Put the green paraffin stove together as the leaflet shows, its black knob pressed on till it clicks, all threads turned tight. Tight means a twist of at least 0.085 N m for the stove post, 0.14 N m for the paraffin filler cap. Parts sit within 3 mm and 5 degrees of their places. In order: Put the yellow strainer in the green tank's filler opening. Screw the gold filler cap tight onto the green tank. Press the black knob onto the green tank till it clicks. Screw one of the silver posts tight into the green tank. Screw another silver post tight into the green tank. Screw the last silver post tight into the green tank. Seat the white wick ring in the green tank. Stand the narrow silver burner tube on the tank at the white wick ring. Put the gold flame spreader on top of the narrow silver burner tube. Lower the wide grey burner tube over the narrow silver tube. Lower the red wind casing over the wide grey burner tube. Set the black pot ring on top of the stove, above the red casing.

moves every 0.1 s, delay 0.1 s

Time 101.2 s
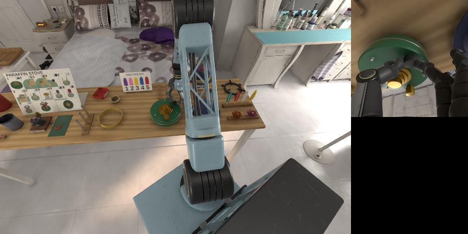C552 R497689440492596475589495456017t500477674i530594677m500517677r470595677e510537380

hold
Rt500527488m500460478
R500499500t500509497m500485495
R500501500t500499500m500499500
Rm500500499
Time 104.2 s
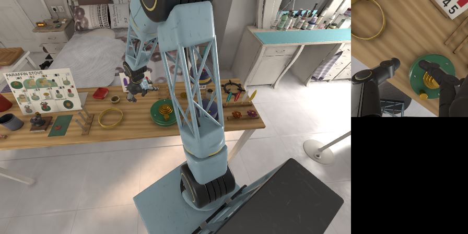C552 R434661419483595526563490577040t500467676i530624657m500531678r470625657e497511341

R447500485504470495500e488508511
R446500484505470495500
R447500484505470496500
R446500484504470496500
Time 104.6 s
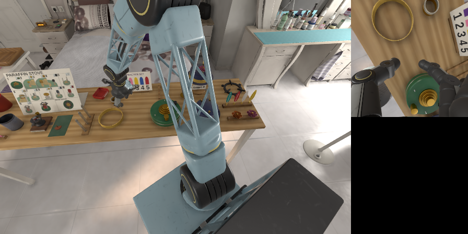C552 R412661412480595523522481596040t500467676i530624657m500531678r470625657e490515345

R447500484504470495500
R446500484505469495500
R446500483506469496500
R447500483505470496500e482517516
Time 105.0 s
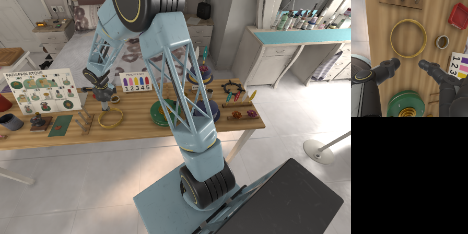C552 R390661405477595520477475594040t500467676i530624657m500531678r470625657e482521350

R447500484505470496500e481520518
R446500485504470495500e479524519
R445500484502469492500e474530522
R446500484500470490500e468537524
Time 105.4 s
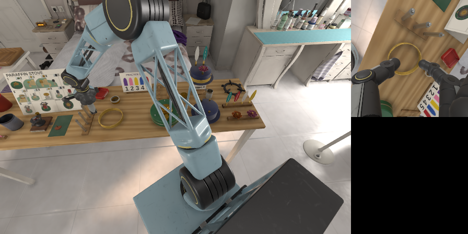C552 R367661398477596516437473573040t500467676i530624657m500531678r470625657e473531358

R450502487498472488500
R457505488496476488500
R467507491495482490500
R477508494496487493500
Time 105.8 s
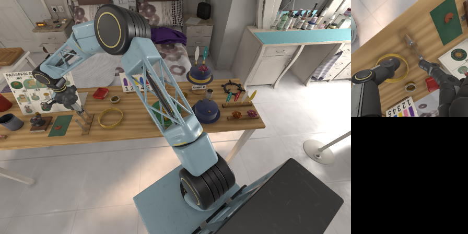C552 R348663391490599505411489544040t500467676i530624657m500531678r470625657e458549365

R488506497498493496500
R496505498
hold
hold
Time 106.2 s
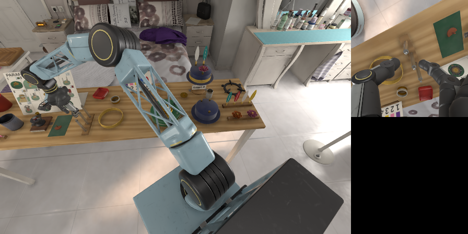C552 R344665390495600502407495536040t500467676i530624657m500531678r470625657e453554366

R500500500
hold
R500501500
R501505498
R502511496500499500500
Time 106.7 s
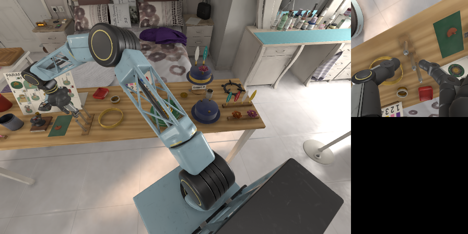C552 R344666390495600502407495536040t500467676i530624657m500531678r470625657e453554366

R503521495
R503530496
R502535498e495515507
R501536500
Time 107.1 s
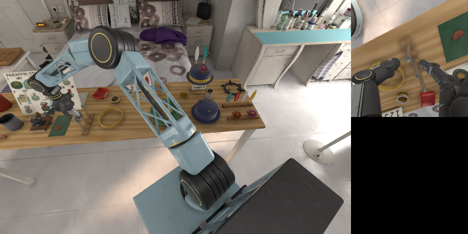C552 R345677388495600502407495535040t500467676i530624657m500531678r470625657e451558368

R500531500
R500524500
R500515500
R500509501
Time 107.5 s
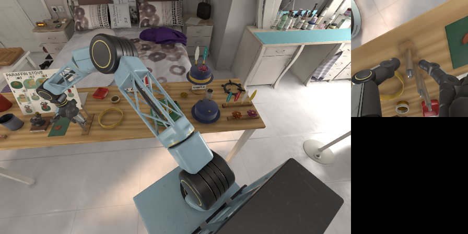C552 R345688388495600502407495536040t500467676i530624657m500531678r470625657e448563369

hold
hold
hold
R501500500t500502500m500498500
Rt500505500m500494500
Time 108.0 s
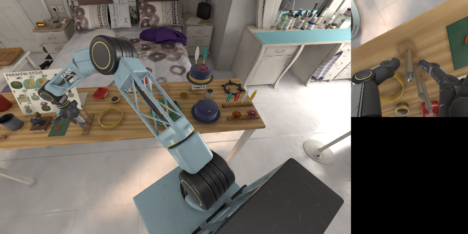C552 R345689388495600502407495535040t500467676i530624657m500530678r470625657e448563369

hold
R500500500t500505500m500494500
Rt500505500m500494500
Rt500505500m500494500
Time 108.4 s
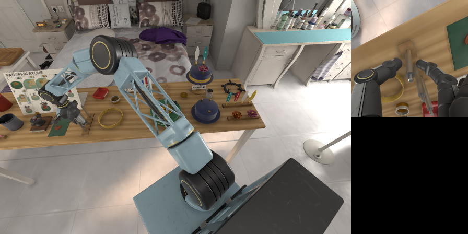C552 R345689388495600502407495535027t500473676i530624657m500524678r470625657e448563369

Rt500505500m500494500
Rt500505500m500494500
Rt500505500m500494500
Rt500505500m500494500
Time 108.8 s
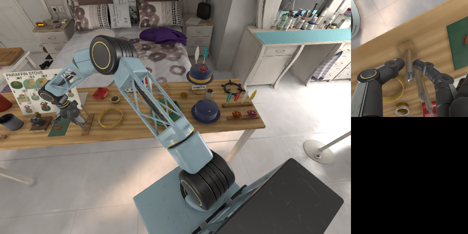C552 R345689388495600502407495535015t500478676i530624657m500517678r470625657e448563369

Rt500505500m500494499
Rt500503499i500499501m500493497
Rt500511495i500496504m500481491r500496503
Rt500518492i500493505m500471485r500492506
Rt500520491i500492506m500469484r500492507
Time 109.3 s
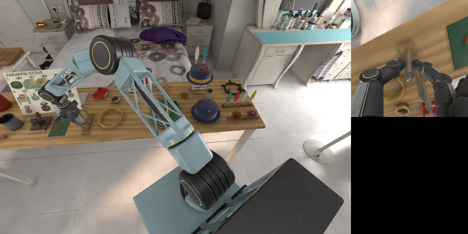C552 R345689388495600502407495535010t500480676i530623658m500514678r470622659e448563369

Rt500520491i500492506m500469484r500492506
Ri500492505r500492506
Ri500492505r500492506
Ri500492505r500492505
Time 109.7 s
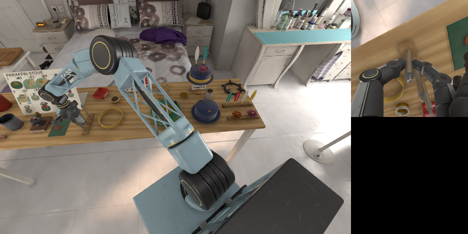C552 R345689388495600502407495535009t500481675i530612666m500514678r470613667e448563369

Ri500494504r500492505
Ri500494504
Ri500494504r500494504
Ri500494504r500494503
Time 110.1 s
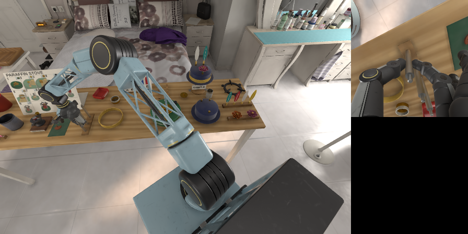C552 R345689388495600502407495535009t500481675i530606670m500514678r470605672e448563369

Ri500493504r500496502
Ri500493504r500499500
R500497500i500494503r500498501
R500493500
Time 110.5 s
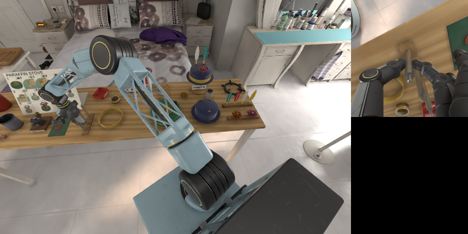C552 R345689388495600502407495535009t500481675i530598675m500514678r470600674e448563369

R500483500
R501475500
R501474500
R500481500
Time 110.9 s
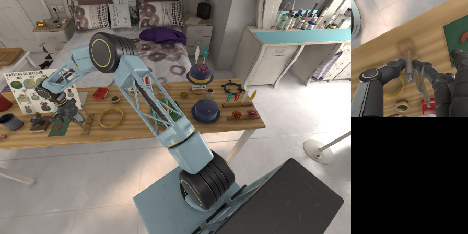C552 R345682388495600502407494535009t500481675i530595676m500514678r470598675e450559368

R500490500
R500496500
hold
hold
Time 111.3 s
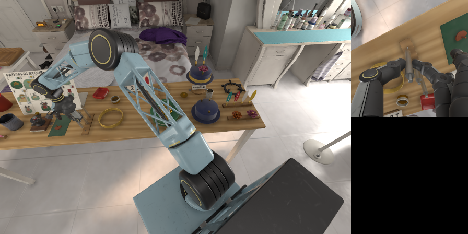C552 R345678388495600502407495535009t500481675i530595676m500514678r470598675e451558367

hold
hold
R504495502500498500500
R509490504500494500500e511495507
R516482507500488500500
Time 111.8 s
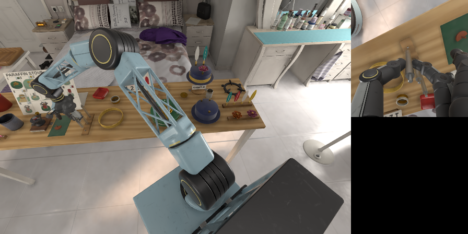C552 R346676389495600502405495532009t500481675i530595676m500514678r470598675e453557368

R523477510500483500500
R530471513500478500500
R536469516500474500500
R542473519499472500500
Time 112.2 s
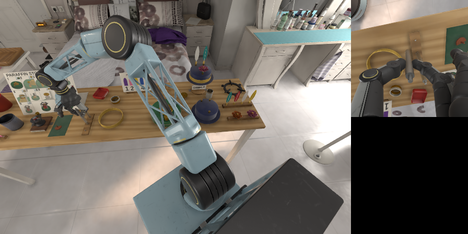C552 R358665394494600501400494502009t500481675i530595676m500514678r470598675e466549373

R545480520499472500500e545488517
R549488521500472499500e546492518
R551495522500471499500e546496517
R552499523499471499500e546498516
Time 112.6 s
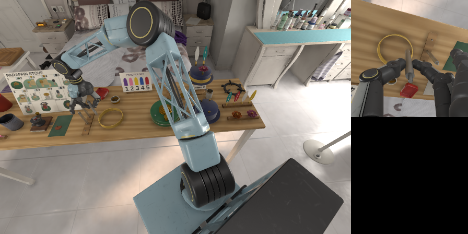C552 R377660403495600499408494462009t500481675i530595676m500514678r470598675e485545380

R552500523499472500500e546499515
R553500523500472500500e546500514
R553500523500472500500e546503513
R552500524500472499500e545504511
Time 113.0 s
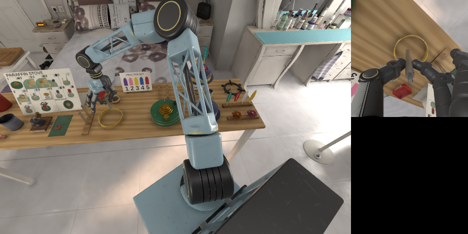C552 R399659413495600496431494428009t500481675i530595676m500514678r470598675e505545386

R552500524500472499500e544505510
R552500523500471499500e544506509
R552500523500471500500e544508507
R552500523500472500500e543508505
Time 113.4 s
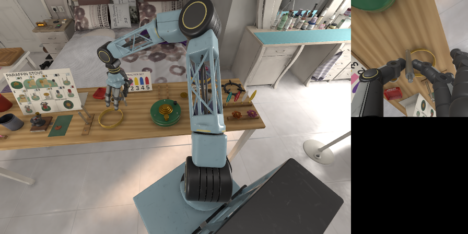C552 R421660423497600495466494406009t500481675i530595676m500514678r470598675e524547389

R552500522500472499500e542509504
R552500523500471499500
R551500523500471500500
R552500523500472500500
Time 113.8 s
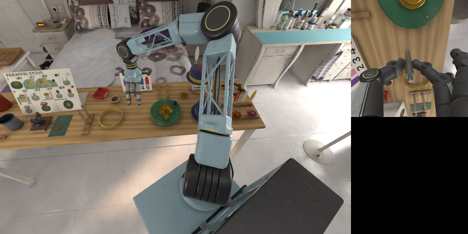C552 R442660433499600494507494400009t500481675i530595676m500514678r470598675e542551391

R552501522500472499500e539513500
R551504522500472499500
R549509522500472499500
R543514519500474500500
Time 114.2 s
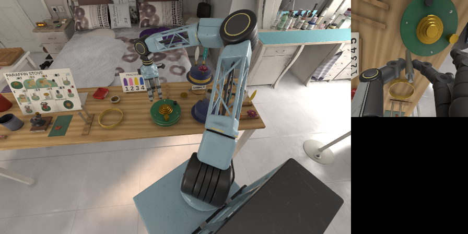C552 R463661443502600494546494412009t500481675i530595676m500514678r470598675e557557391

R536518515500477500500e526519502
R527519512500483499500e519518503
R518518508500489499500
R509513504500494500500
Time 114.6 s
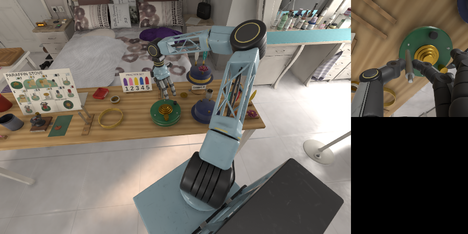C552 R475669448504600495568493427009t500481675i530595676m500514678r470598675e566564392

R504508501
R501503500
R500501500501500499500
R499500500
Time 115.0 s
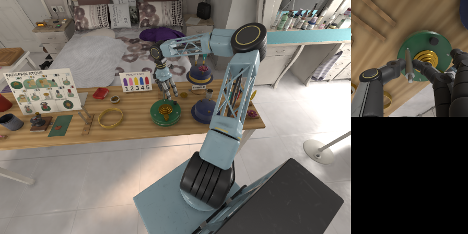C552 R477671449504600495569494428009t500481675i530595676m500514678r470598675e567565392

hold
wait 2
R501501500
R501504500
R501506500
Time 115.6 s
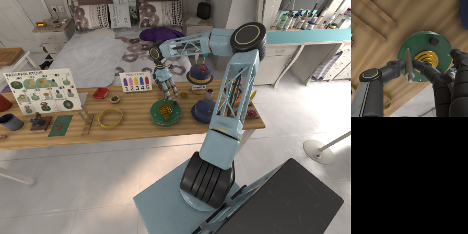C552 R477672449504600495569494428009t500481675i530595676m500514678r470598675e567565392

R501507500
R501507500
R500507500
R500505500
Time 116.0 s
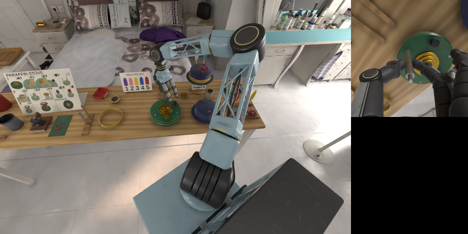C552 R477675449504600495569494428009t500481675i530595676m500514678r470598675e566567393

R500503500
hold
R500500500
hold
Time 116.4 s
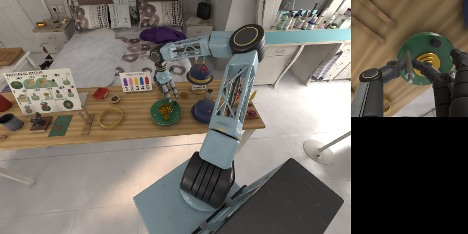C552 R477676449504600495569494428009t500481675i530595676m500514678r470598675e566567393

hold
R500501500500519500500e499497499
R500501500500539500500
R500500500500548500500
R500500500500548500500e493484493
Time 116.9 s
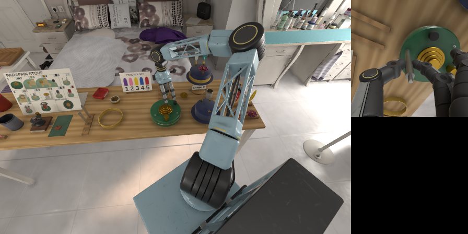C552 R477676449502600494532494406009t500481675i530595676m500514678r470598675e564563392

R500501499500548500500
R501500499500548500500
R500500499500548500500e492482492
R500501499500548500500
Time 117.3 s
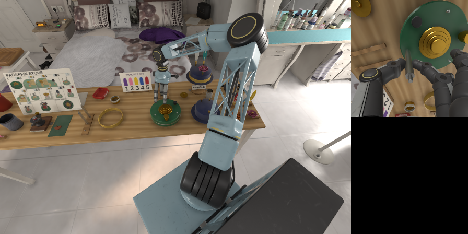C552 R477676449498600495464494407009t500481675i530595676m500514678r470598675e561555389

R501501499499548501500
R500501499500548500500
R500501499500547500500e484480490
R500501499500547500500
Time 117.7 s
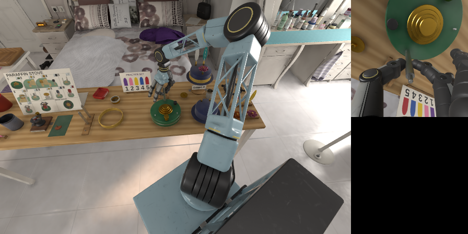C552 R477676449495600498413494451009t500481675i530595676m500514678r470598675e555547385

R501501499499548500500
R500501499499548500500e478481490
R500501499500548500500
R500501499500547500500
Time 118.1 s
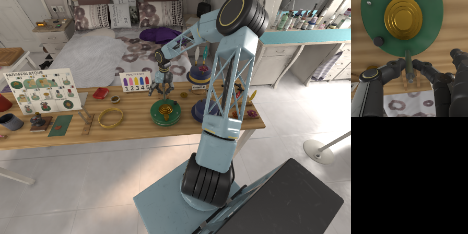C552 R477676449494600501402494519009t500482675i530595676m500514678r470598675e546539380

R500501499500547500500e473483490
R500501499500548500500
R500501499500548500500
R499501499500548500500e471489492
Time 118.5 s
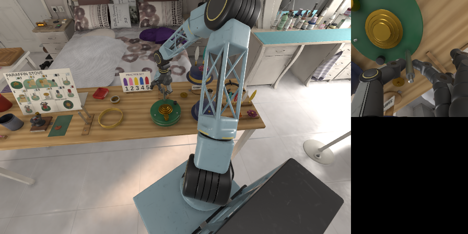C552 R476676449496600505436493577009t500482675i530595676m500514678r470598675e534532376

R500501499499547500500
R500501499499547500500
R500501499500548499500
R500501500500549499500
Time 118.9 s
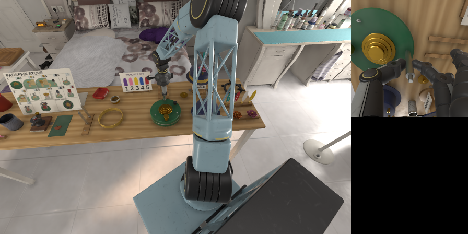C552 R477676449500600506500494600009t500482675i530595676m500514678r470598675e522528372

R500501500500550500500e472497496
R500501500499550500500
R500501500499549500500
R500501500500550499500
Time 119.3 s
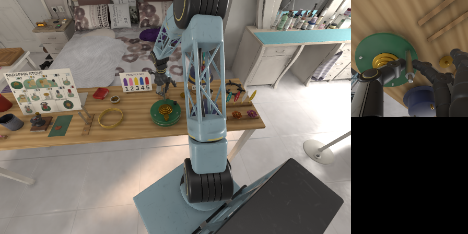C552 R477676449504600504566495575009t500481675i530595676m500514678r470598675e511527370

R500501500500551499500e475502497
R500501500500552500500
R500501500500552500500
R500501500500552500500
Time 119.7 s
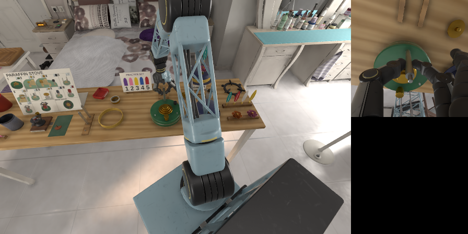C552 R477676449506600501599494510009t500481675i530595676m500514678r470598675e501528368

R500501500500553500500e481504499
R501501500500553500500
R501501500499554500500
R500501500499553500500
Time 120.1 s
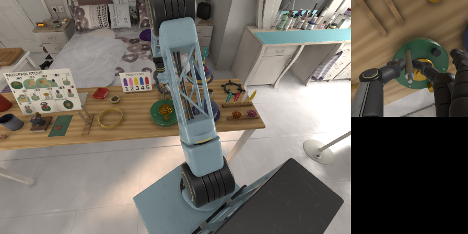C552 R477676449504600496578494437009t500481675i530595676m500514678r470598675e493529368

R500501500500539500500
hold
R501501500500503500500
hold
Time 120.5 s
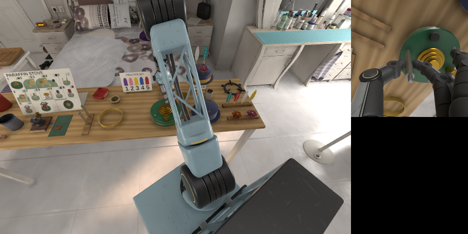C552 R477676449503600495552494415009t500481675i530595676m500514678r470598675e489530367

Rt500517492m500472486r500499500
Rt500508497m500487495
Rt500499500m500499500r500501500
R500500500m500501500r500501500
R501500500500500500500
Rt500499500m500500499
R500499500500499500500t500498500m500501500
R500499500500484500500t500494500i500506497m500506500r500505497e508498501
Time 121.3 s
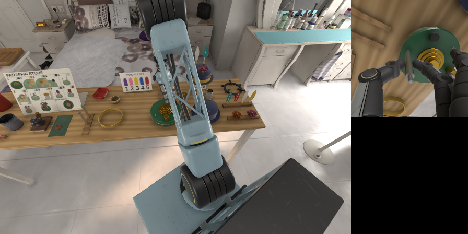C552 R477676449503600495552494415015t500479675i530595676m500516678r470598676e489530367

R500500500500463500500t500490500i500517491m500511500r500514492
R500500500500450500500t500493500i500520488m500509500r500520487
R499499500500446500500t500497500i500516490m500505500r500519487e519496502
R498499500501446500500i500515489r500513490
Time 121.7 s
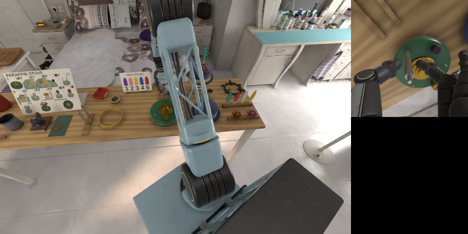C552 R477676449506600497592494462031t500471675i530613666m500526678r470616665e496529368

R500500500501447500500i500511492r500508493
R500500499500448500500i500508494r500504496
R500500499500448500500e524498503
R500500500500448500500r500505496
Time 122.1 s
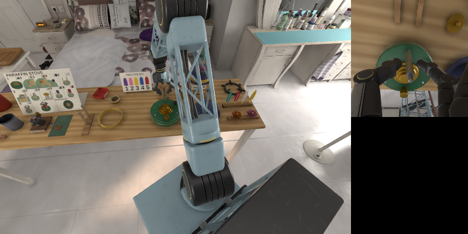C552 R477676449506600502593494537031t500471675i530624658m500526678r470620661e504527369

R500500500500449500500i500501499r500505496
R499500499500450500500
R500500499500451501500e529500505
R501499500500451501500
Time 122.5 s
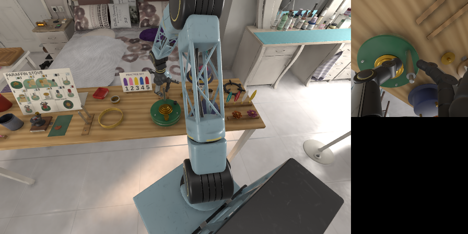C552 R476676449503600506544493590031t500471675i530624657m500526678r470624657e514527370

R501500500500451500500
R500500499500451500500e530506507
R500500499500452500500
R502500500500452500500
